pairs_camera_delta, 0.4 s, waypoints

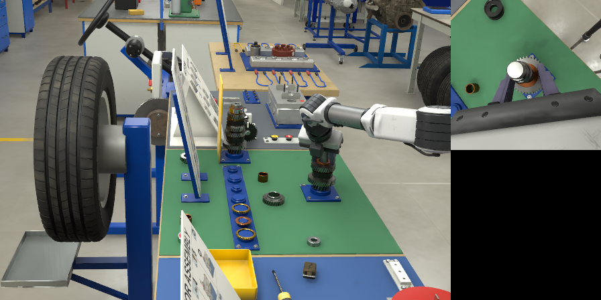R 280 24 1620, 23 57 79, 89 20 -40, 41. Base. Camera 748, 4 -92 -38

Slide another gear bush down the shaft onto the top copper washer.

position x=-3 y=+0 z=-7 rotation rx=+0.0 ry=+0.0 rz=-0.1 grip=+12
